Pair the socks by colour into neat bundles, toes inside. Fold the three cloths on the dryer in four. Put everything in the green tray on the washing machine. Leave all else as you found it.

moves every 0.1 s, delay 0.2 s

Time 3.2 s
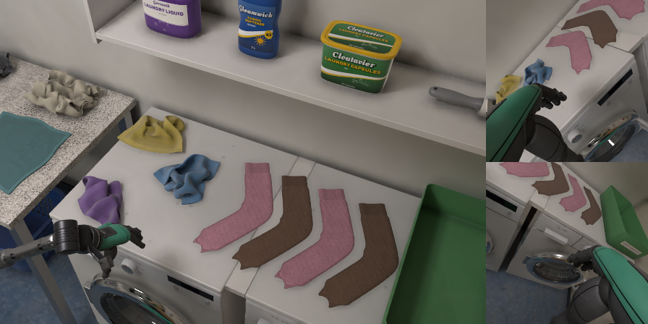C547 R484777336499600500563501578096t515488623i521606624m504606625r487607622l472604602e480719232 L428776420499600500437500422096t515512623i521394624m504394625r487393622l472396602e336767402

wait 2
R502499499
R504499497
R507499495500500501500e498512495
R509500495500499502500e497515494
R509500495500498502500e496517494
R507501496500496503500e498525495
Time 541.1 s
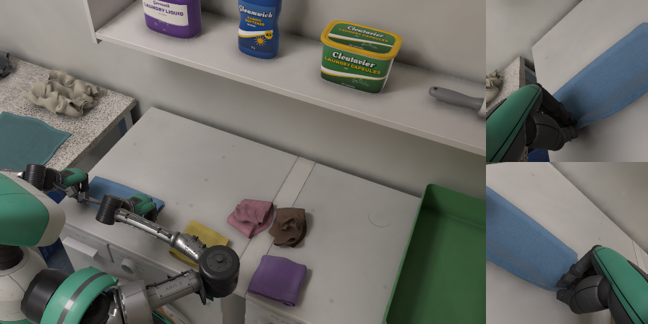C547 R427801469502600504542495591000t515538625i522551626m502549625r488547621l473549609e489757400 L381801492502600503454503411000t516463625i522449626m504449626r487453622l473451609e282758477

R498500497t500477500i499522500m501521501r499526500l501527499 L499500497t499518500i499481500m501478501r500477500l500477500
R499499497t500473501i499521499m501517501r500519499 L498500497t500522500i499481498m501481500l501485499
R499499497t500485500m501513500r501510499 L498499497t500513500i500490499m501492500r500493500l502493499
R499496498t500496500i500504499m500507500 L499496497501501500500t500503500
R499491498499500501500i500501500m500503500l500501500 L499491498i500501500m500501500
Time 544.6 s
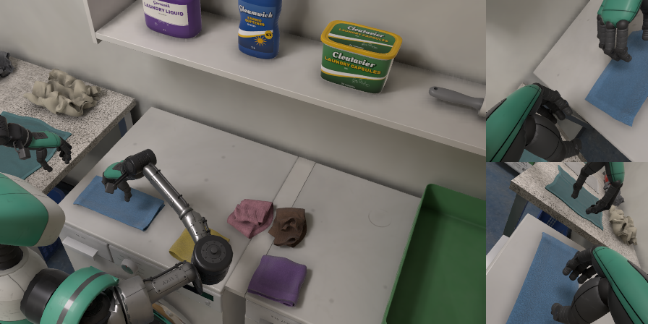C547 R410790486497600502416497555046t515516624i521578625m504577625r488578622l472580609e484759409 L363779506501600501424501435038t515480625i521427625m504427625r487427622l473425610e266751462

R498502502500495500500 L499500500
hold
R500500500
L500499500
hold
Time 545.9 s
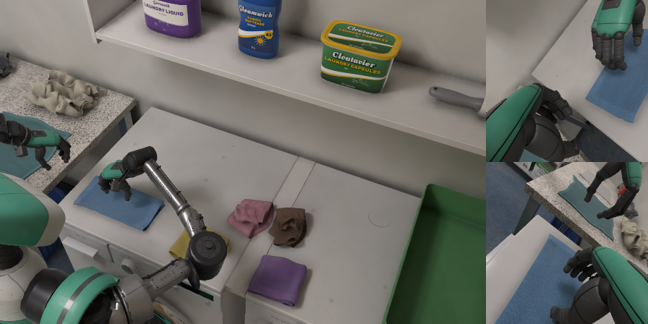C547 R408794488497600501410496543056t515512624i521582625m504583625r488583622l472585609e481762413 L363778507501600500422501437038t515480625i521427625m504427625r487427622l473425610e266751462

R498514502
R498512501
R499509501
R499506501
hold
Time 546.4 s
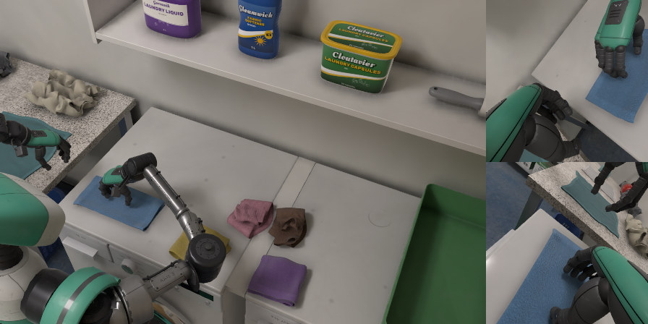C547 R407800489497600501410496543056t515511624i521582625m504583625r488583622l472586609e480764414 L363778507501600500422501437038t515480625i521427625m504427625r487427622l473425610e266751462

R500501500
hold
hold
R500502499
R499506499
R499509500
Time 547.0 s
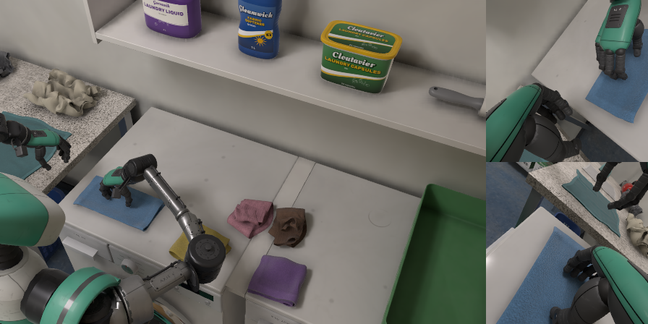C547 R407802489497600501410496543056t515511624i521582625m504583625r488583622l472586609e480765414 L363778507501600500422501437038t515480625i521427625m504427625r487427622l473425610e266751462

R500509500
R500509500
R500507500t500500501
R500506500i500501501
hold
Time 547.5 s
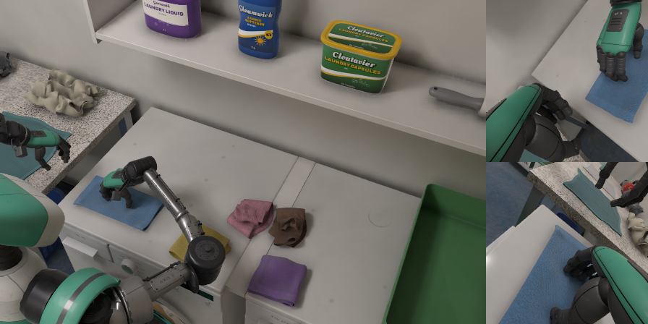C547 R407804489497600502410497543057t515510624i521582625m504583625r488583622l472586609e480766413 L362778506501600500422501437038t515480625i521427625m504427625r487427622l473425610e266751462

R501505500
Rm500501501
R500505500
R500504500i501502500
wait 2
Rt500504500i500496500m500495500r500495500l500495500
hold
Ri500495500m500495500r500495500l500495500
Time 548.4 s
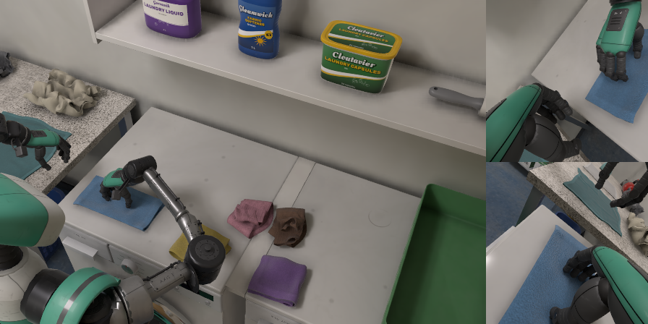C547 R407803489497600501410497543056t515511625i521582626m504583626r488583622l472586609e480766414 L362778506501600500422501437038t515480625i521427625m504427625r487427622l473425610e266751462

Ri500494500m500494500r500495500l500495500
Rt500504500i500494500m500494500r500495500l500495500
Rt500500499i500493500m500494500r500495500l500495500
Ri500493500m500494500r500495500l500495500
Ri500493499m500494499r500495500l500495500
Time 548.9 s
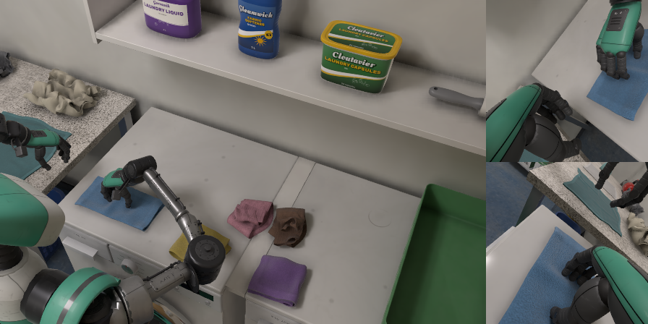C547 R407803489497600501410497543047t515512625i521574626m504574626r488574622l473576609e480766414 L362778506501600500422501437038t515480625i521427625m504427625r487427622l473425610e266751462

Rt500500501i500492500m500494500r500495500l500495500
R501505499t500501501i500493500m500495500r500495500l500495500
Ri500494500m500495500r500495500l500495500
R501505500i500492499m500495500r500494500l500495500
Ri500492499m500495500r500494500l500495500
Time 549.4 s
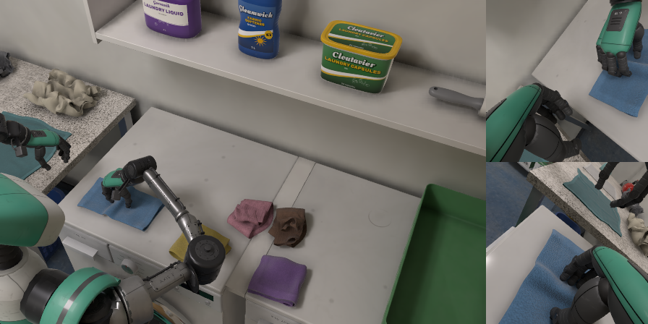C547 R406803489497600502410496543038t514511624i521564626m504565625r488565622l473568609e480766413 L362778506501600500422501437038t515480625i521427625m504427625r487427622l473425610e266751462

Ri500493499m500495500r500494500l500495500
Ri500494500m500495500r500494500l500495500
R501504499i500495500m500496500r500494500l500495500
Ri500495500m500496500r500494500l500495500
R501505500i500494500m500496501r500494500l500495500
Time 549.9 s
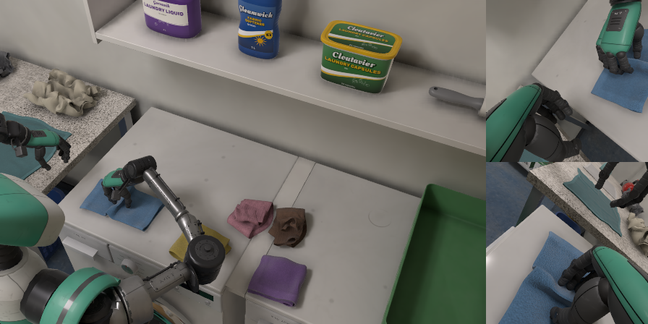C547 R406803489497600501410497543029t515511624i521554626m504556625r488556622l473560609e480766414 L362778506501600500422501437038t515480625i521427625m504427625r487427622l473425610e266751462

Ri500494499m500496501r500494500l500495500
Rm500495500r500494499l500495500
Rm500495500l500495500
Rt501516499i499495498m500499499l500496500
Rt502532494i498488494m500496497
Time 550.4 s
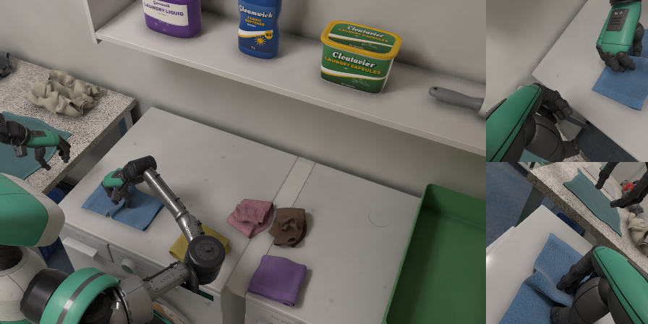C547 R406803489497600502410497543022t515511624i521548625m504550625r487548622l473553609e480766414 L362778506501600500422501437038t515480625i521427625m504427625r487427622l473425610e266751462

Rt504545487i497482491m500492495
Rt505541484i498482490m501491495
Rt504538485m501490496
Rt504539484
Rt505540484m502490496
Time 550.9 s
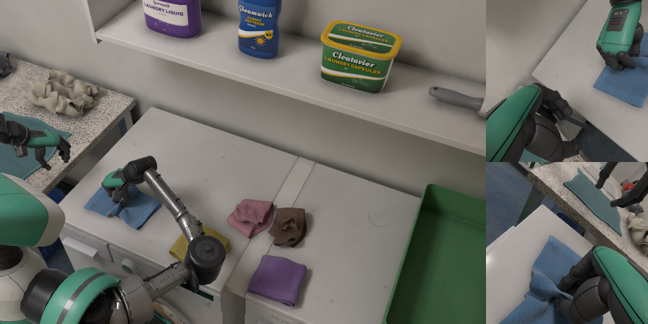C547 R407803489497600501410497543005t515526624i521545624m503546623r488547621l473549609e480766413 L363778506501600500422501437038t515480625i521427625m504427625r487427622l473425610e266751462

Rm500490495
Rt504540483
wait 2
R500501500
R500497500500499500500
R500491500
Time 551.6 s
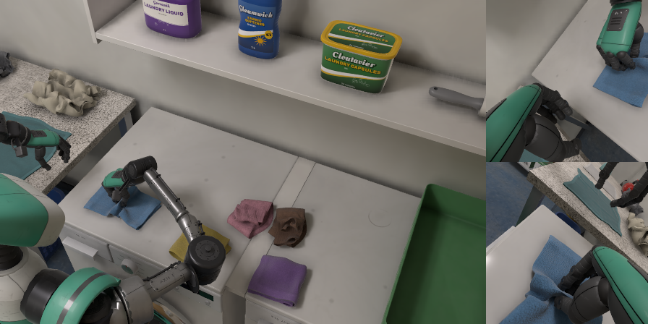C547 R407803489497600502410496543004t515527624i520546624m504546625r487547621l473549609e480766413 L363778506501600500422501437038t515480625i521427625m504427625r487427622l473425610e266751462

R500485500
R500479499
R500476499m501489494
R501474499
R502474499
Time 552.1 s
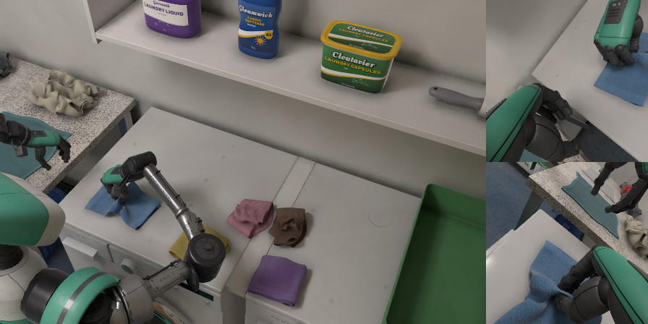C547 R407797489497600502409496542004t515527624i520546624m504547625r487547621l473549609e480763414 L363778507501600500422501437038t515480625i521427625m504427625r487427622l473425610e266751462

R503474499499500499500
R504475499499500498500
R505475498499500498500
R506477497499500498500e501485501
R509480497499500498500
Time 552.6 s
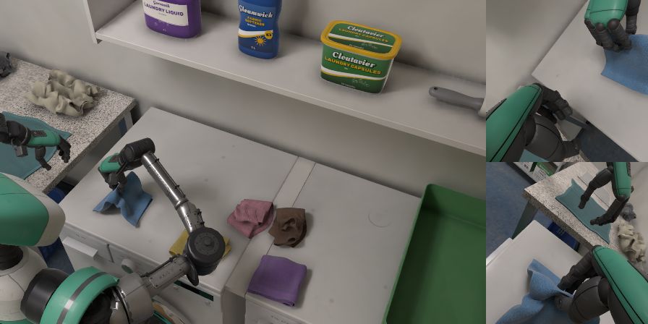C547 R408785489498600501409498542004t515527624i520546624m504547625r487547621l473549609e479759415 L363778507501600500422501437038t515480625i521427625m504427625r487427622l473425610e266751462

R511482496498500497500
R514484494498500497500
R516485492499500497500
R518488491499500497500
R517490492499500497500
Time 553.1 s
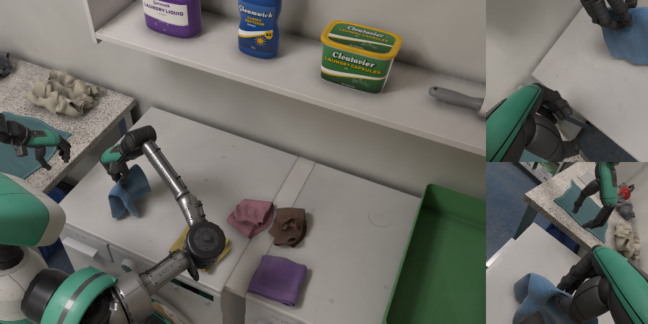C547 R414775487503600498409503542004t515527624i520546624m504547625r487547621l473549609e481752414 L363778507501600500422501437038t515480625i521427625m504427625r487427622l473425610e266751462

R514493493
R509495495499500499500
R505497497499500499500
hold
hold
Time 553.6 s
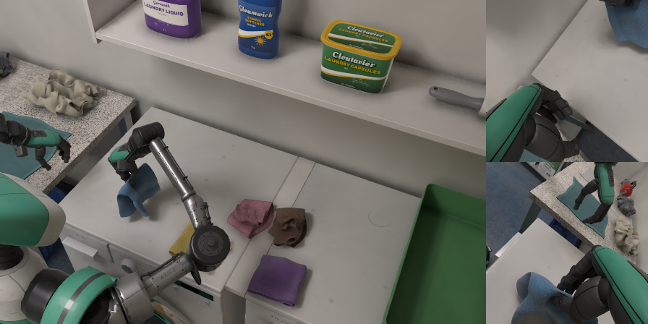C547 R421771483506600497410506542004t515527624i520546624m504547625r488547621l473549609e483751411 L363778507501600500422501437038t515480625i521427625m504427625r487427622l473425610e266751462

hold
hold
hold
hold
hold
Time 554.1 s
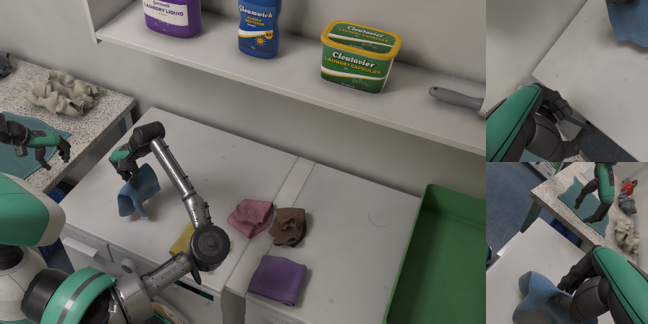C547 R421771483506600497410507542004t515527624i520546624m504547625r488547621l473549609e483751411 L363778507501600500422501437038t515480625i521427625m504427625r487427622l473425610e266751462

hold
hold
hold
hold
hold
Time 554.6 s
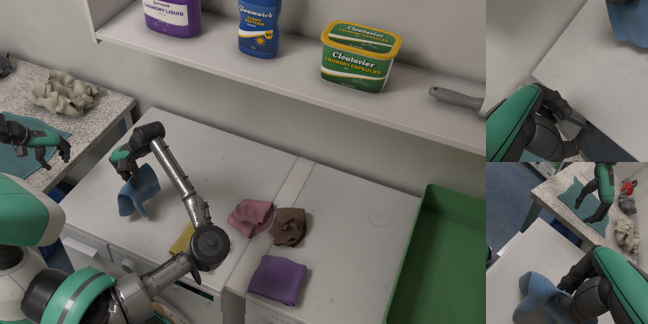C547 R421771483506600497410507542004t515527624i520546624m504547625r488547621l473549609e483751411 L363778507501600500422501437038t515480625i521427625m504427625r487427622l473425610e266751462

hold
hold
hold
hold
hold
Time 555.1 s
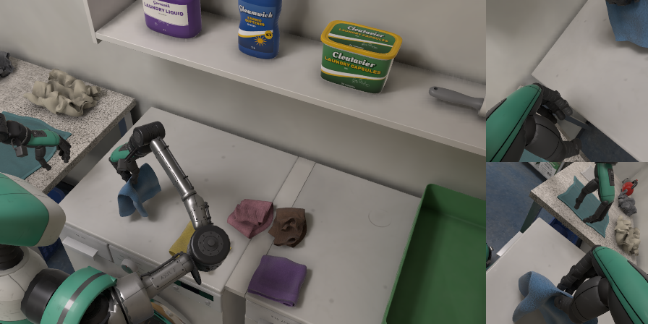C547 R421771483506600497410507542004t515527624i520546624m504547625r488547621l473549609e483751411 L363778507501600500422501437038t515480625i521427625m504427625r487427622l473425610e266751462

hold
hold
hold
hold
hold
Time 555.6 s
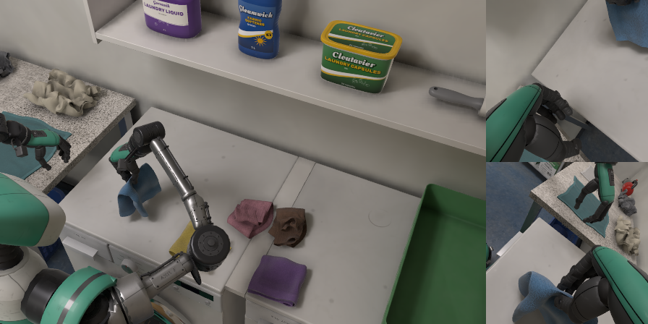C547 R421771483506600497410507542004t515527624i520546624m504547625r488547621l473549609e483751411 L363778507501600500422501437038t515480625i521427625m504427625r487427622l473425610e266751462

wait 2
R500502500499500498500
R499506500498500496500
R497509501497500493500
R496511501496500492500
R496511502496500492500
R495510502497500494500
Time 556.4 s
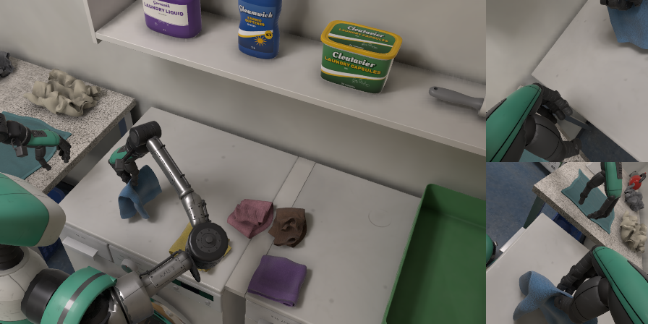C547 R421774483514599493410516542004t515527624i520546624m504547625r488547621l473549609e481750414 L363778507501600500422501437038t515480625i521427625m504427625r487427622l473425610e266751462

R491508504498500495500e492495509
R487506506e491495510
R484505508499500498500
R483504508
R483505508500500499500
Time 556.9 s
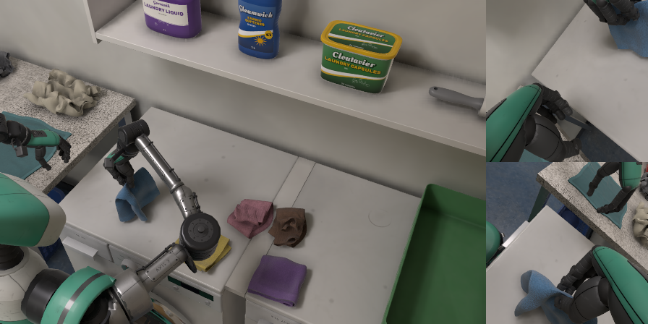C547 R416778486521597490412523541004t515527624i520546624m504547625r488547621l473549609e476748419 L363778507501600500422501437038t515480625i521427625m504427625r487427622l473425610e266751462

R485506507
R486507507
R487507506
R486508506
R487509506
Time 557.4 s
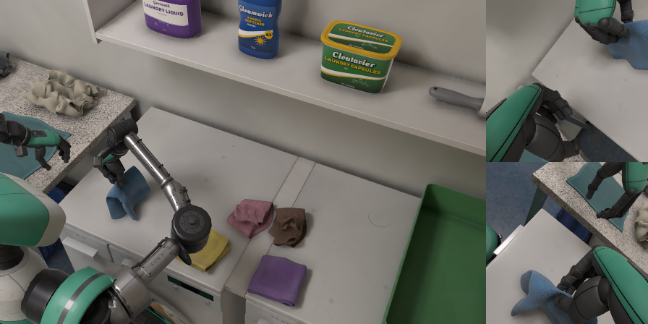C547 R409781489522597490412524541004t515527624i520546624m504547625r488547621l473549609e472748423 L363778507501600500422501437038t515480625i521427625m504427625r487427622l473425610e266751462

R487510506
R488510506
R488511506
R489511506
R489511505
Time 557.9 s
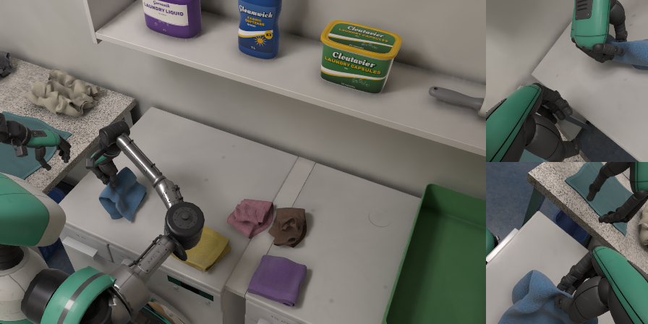C547 R402787493522597490412524541004t515527624i520546624m504547625r488547621l473549609e467751428 L363778507501600500422501437038t515480625i521427625m504427625r487427622l473425610e266751462

R489512505e493501504
R490513505
R490512505
R491513504
R491513504 L500500500
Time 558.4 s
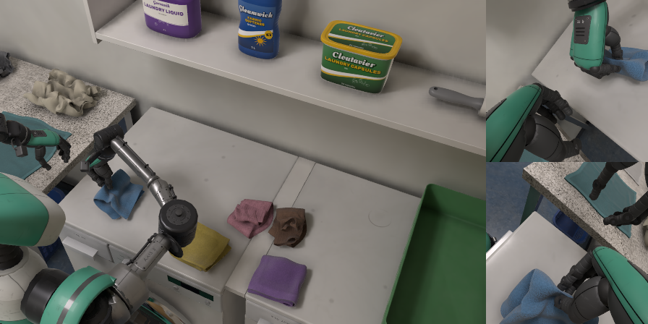C547 R397793495522597490412524541004t515527624i520546624m504547625r488547621l473549609e463752430 L362778507501600500422501437038t515480625i521427625m504427625r487427622l473425610e266751462

R492512504
R493510503
R495508502
R497506501
R498503501
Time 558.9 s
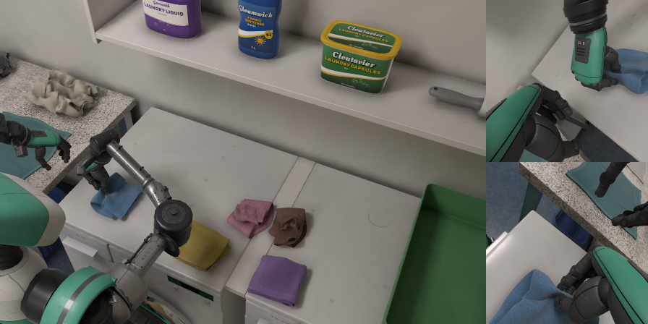C547 R393798497522597490412524541004t515527624i520546624m504547625r488547621l473549609e460755432 L362778507501600500422501437038t515480625i521427625m504427625r487427622l473425610e266751462

hold
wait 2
R499500500 L499499500
R498500500t504534487i499487493m501495496r499504501l499503501 L497498500500500501500
R496500501500501500500t501515495i500506500m500511500r499515502l498513501 L495497500
R495500502t500496500i501522502m500520501r499524501l499525500 L493497501
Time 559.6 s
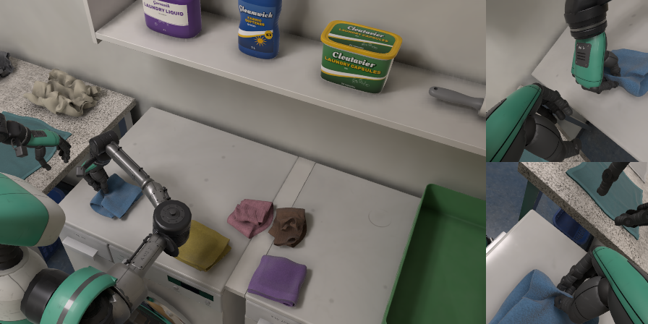C547 R392799497522597490412524541004t515527624i520546624m504547625r488547621l473549609e459755433 L362778507501600500422501437038t515480625i521427625m504427625r487427622l473425610e266751462

R494499503t500489501i501524502m500522501r501523500l501523499 L492497502
R493499503t500485502i500521499m501517499r501514499l501514499 L491497503500501500500
R491499504501500501500t500492501i500511499m500510499r501506499l501506499 L490497503500502500500
R491499504501500502500t500498500i500504499r500502499 L490496503500502500500
R491498504501500502500m500501500 L490496503500502500500
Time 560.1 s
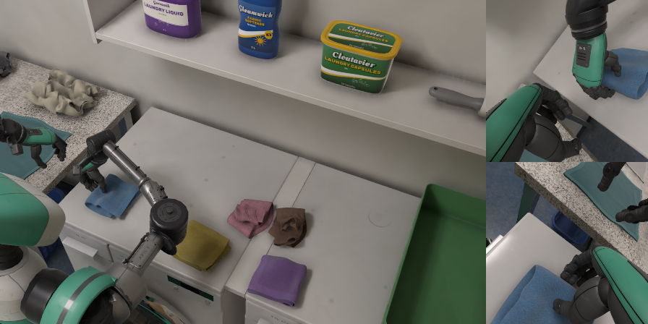C547 R390799499522597489412524542036t515520624i521572626m504571626r487573622l472576610e457755434 L359777508500600500422500438038t515480625i521427625m504427625r487427622l473425610e264751460

R491496504501500502500 L490496502
R491496504502500503500 L490496502500502500500
R492495504502500503500 L491495502500502500500
R494494503502500503500 L492495502500502500500
R495493503502500503500 L492496502500502500500
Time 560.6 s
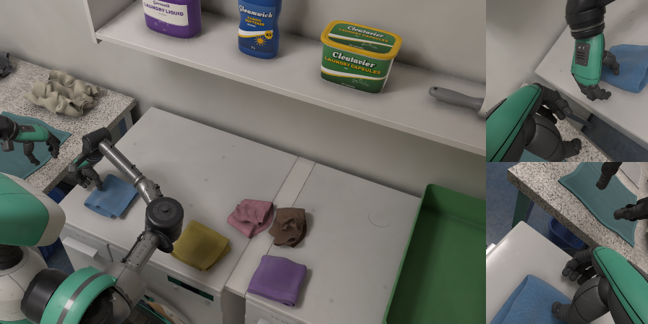C547 R384798501517598492411519542042t515518624i521576625m504575625r487575621l472578609e454756435 L353775509500600500419500441038t515480625i521427625m504427625r487427622l473425610e262750456

R496491502502500504500 L492497501500502500500
R497490501502500505500 L493497501500502500500
R498489500502500505500 L494497500500502500500
R499489500502500504500e505496498 L495497500
R501489500502500504500 L497497500
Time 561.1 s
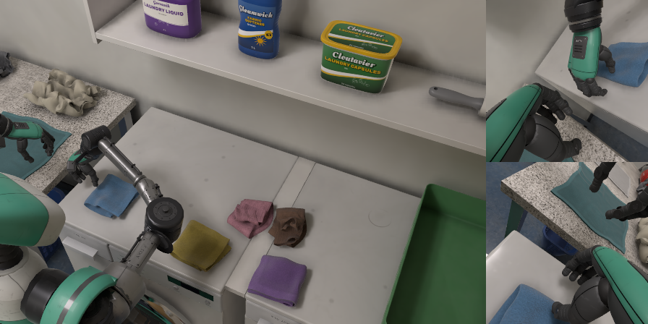C547 R382795502512599495411513543042t515518624i521576625m504575625r487575621l472578609e454756435 L350774510500600500418500443038t515480625i521427625m504427625r487427622l473425610e261750454

R502489499502500504500 L497498500
R503490498502500504500 L498498500
R504490498501500503500 L498498500
R504491498501500503500 L499498500
R504492497501500503500
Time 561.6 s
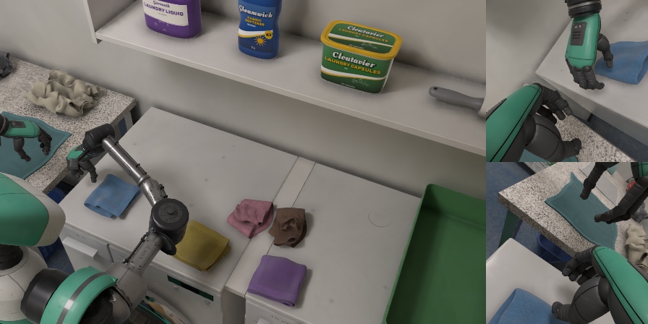C547 R382789502504600499410504543042t515518624i521576625m504575625r487575621l472578609e458755433 L348772510500600500417500444038t515480625i521427625m504427625r487427622l473425610e260750453

R504494497 L499499500
R503495498501500501500
hold
R501499500
hold
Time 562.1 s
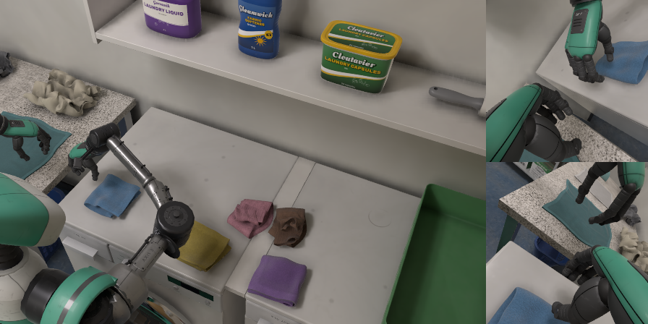C547 R384786501501600500410500543042t515518624i521576625m504575625r487575621l472578609e460756432 L347772510500600500417500444038t515480625i521427625m504427625r487427622l473425610e260750453

hold
hold
R501501499499500499500t500503500r500499500l500499500
R502504499498500498500t500509499i500497500m500498500
R503507499497500496500t500503500i500499500m500499500
R504509499497500494500t500498500i500499500
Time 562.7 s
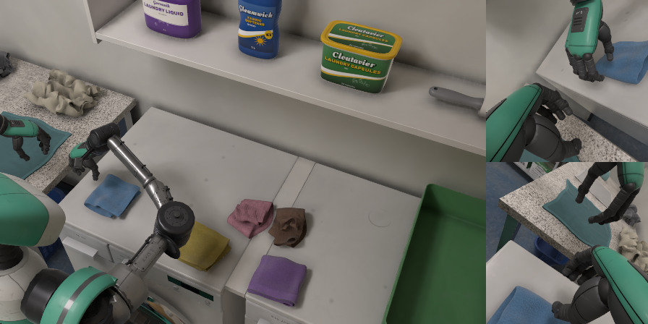C547 R385786501501600499410501543040t515520624i521576625m504575625r487575621l473577609e460756432 L347772510500600500417500444038t515480625i521427625m504427625r487427622l473425610e260750453

R504511499497499493500
R504513499497499493500
R504514499497500493500
R505513499497500494500
R504514499497500495500
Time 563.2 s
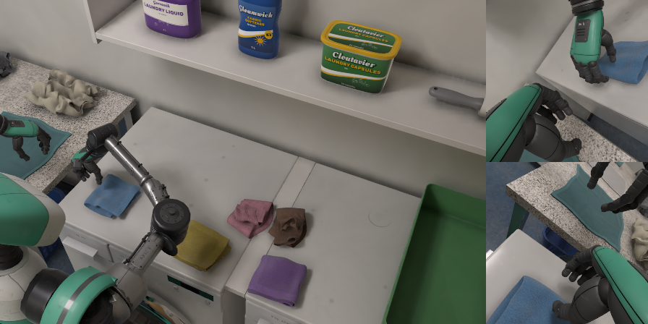C547 R387792501512599494410513542039t515520624i521574625m504574625r487575621l473577609e458755433 L347772510500600500417500444038t515480625i521427625m504427625r487427622l473425610e260750453

R503514499498500495500
R502514499498500496500
R502512499499500497500
R501509499499500498500e499499501
R500506500
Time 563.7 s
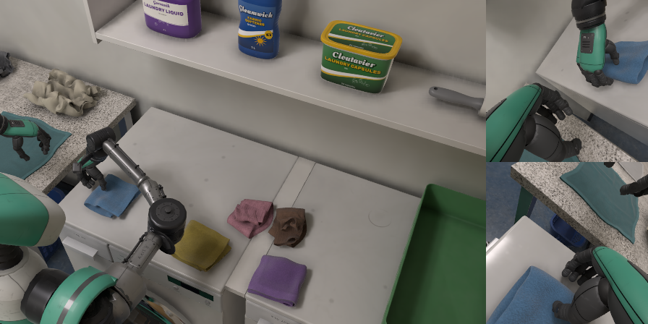C547 R389799500520597490412523541039t515520624i521574625m504574625r487575621l473577609e456756434 L347772510500600500417500444038t515480625i521427625m504427625r487427622l473425610e260750453

R500503500
hold
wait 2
R500501500
R501504500
R501507499
